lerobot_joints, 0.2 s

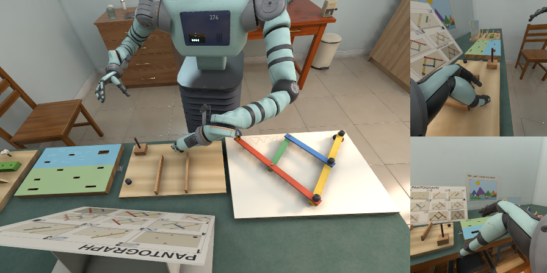R joints -33 42 20 144 40 -29 74, 358 -329 957, 61 55 -57, 79 -50 36, 81, tips 13 -10 103, 18 89 104, 3 90 105. L joints 54 25 -42 81 101 -67 27, 489 -52 861, -46 -46 -76, -70 71 0, 15, tips 13 -20 105, 13 -59 105, 6 -36 63. Torso joints 231. Base. Camera 887 138 1380, -64 -15 -75, -16 99 -7
{"right_j1.pos": -33.3, "right_j2.pos": 42.3, "right_j3.pos": 19.6, "right_j4.pos": 143.9, "right_j5.pos": 39.7, "right_j6.pos": -28.9, "right_j7.pos": 74.0, "right_grip.pos": 100, "right_thumb_x.pos": 12.6, "right_thumb_y.pos": -10.3, "right_thumb_z.pos": 103.3, "right_index_x.pos": 17.8, "right_index_y.pos": 89.0, "right_index_z.pos": 104.3, "right_middle_x.pos": 3.4, "right_middle_y.pos": 89.6, "right_middle_z.pos": 105.3, "left_j1.pos": 53.5, "left_j2.pos": 24.6, "left_j3.pos": -42.4, "left_j4.pos": 80.6, "left_j5.pos": 101.4, "left_j6.pos": -67.3, "left_j7.pos": 27.1, "left_grip.pos": 19, "left_thumb_x.pos": 12.9, "left_thumb_y.pos": -19.7, "left_thumb_z.pos": 104.6, "left_index_x.pos": 12.7, "left_index_y.pos": -58.7, "left_index_z.pos": 105.0, "left_middle_x.pos": 5.5, "left_middle_y.pos": -36.2, "left_middle_z.pos": 62.7, "t1.pos": 231.4, "forward.pos": 0.0, "left.pos": 0.0, "turn_left.pos": 0.0}

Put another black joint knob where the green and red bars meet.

{"right_j1.pos": -33.3, "right_j2.pos": 42.3, "right_j3.pos": 19.6, "right_j4.pos": 143.8, "right_j5.pos": 39.7, "right_j6.pos": -28.8, "right_j7.pos": 74.0, "right_grip.pos": 100, "right_thumb_x.pos": 12.6, "right_thumb_y.pos": -10.3, "right_thumb_z.pos": 103.3, "right_index_x.pos": 17.8, "right_index_y.pos": 89.0, "right_index_z.pos": 104.3, "right_middle_x.pos": 3.4, "right_middle_y.pos": 89.6, "right_middle_z.pos": 105.3, "left_j1.pos": 52.9, "left_j2.pos": 23.9, "left_j3.pos": -42.5, "left_j4.pos": 79.4, "left_j5.pos": 101.3, "left_j6.pos": -66.8, "left_j7.pos": 25.4, "left_grip.pos": 19, "left_thumb_x.pos": 12.6, "left_thumb_y.pos": -18.9, "left_thumb_z.pos": 104.1, "left_index_x.pos": 12.5, "left_index_y.pos": -58.9, "left_index_z.pos": 105.0, "left_middle_x.pos": 5.5, "left_middle_y.pos": -36.7, "left_middle_z.pos": 62.4, "t1.pos": 231.4, "forward.pos": 0.0, "left.pos": 0.0, "turn_left.pos": 0.0}
